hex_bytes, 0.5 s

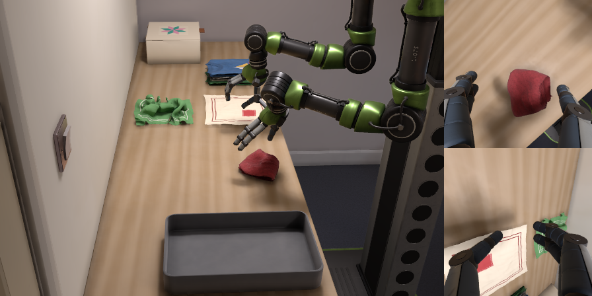R 64 787 1658, -52 85 -2, -85 -52 -8, 50, tips 0 -34 146, 12 33 146, -12 33 146. L 117 803 1402, -42 89 16, 70 21 68, 126, tips 0 75 145, 12 -74 146, -12 -74 146. Base. Camera 914, 1 51 86, 100 -1 0

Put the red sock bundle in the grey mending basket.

80380380380080080099B8008008008008008008008008007967F67A88227B436A000800800800800800800800800800800800800
